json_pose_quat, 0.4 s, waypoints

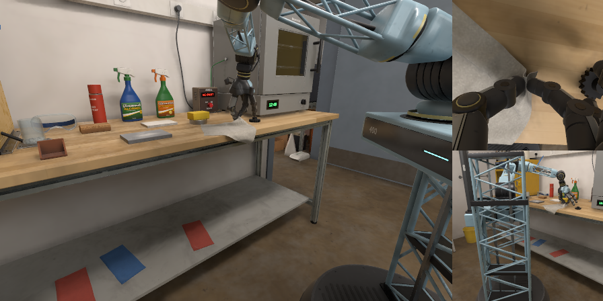R 558 -514 899, 14 -25 -96, -62 -78 11, 0, tips 0 -15 175, 30 94 176, 0 8 176, -30 95 177. Camera 494 541 1053, 11 -95 -30, -99 -11 0
{"arm": {"position": [0.558, -0.514, 0.899], "rotation": [0.095, 0.936, -0.321, 0.105], "gripper": 0.000, "thumb": [0.000, -0.015, 0.175], "index": [0.030, 0.094, 0.176], "middle": [0.000, 0.008, 0.176], "ring": [-0.030, 0.095, 0.177]}}

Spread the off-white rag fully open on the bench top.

{"arm": {"position": [0.565, -0.540, 0.898], "rotation": [0.076, 0.944, -0.315, 0.068], "thumb": [0.000, -0.006, 0.172], "index": [0.030, 0.095, 0.176], "middle": [0.000, -0.001, 0.172]}}
